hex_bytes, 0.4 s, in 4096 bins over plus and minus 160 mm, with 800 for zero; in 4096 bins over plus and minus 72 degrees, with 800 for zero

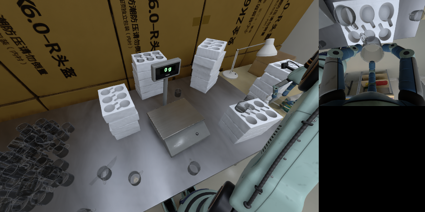R 588 380 413, 0 100 -1, 96 0 -28, 53, tips 0 -34 146, 30 18 146, -29 17 146. Base. Head -22 47. Camera 1505, 0 73 68, 100 0 0

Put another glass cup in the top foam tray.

800800800800800800BB97F37FA80980080080080E8048008005CC800800800
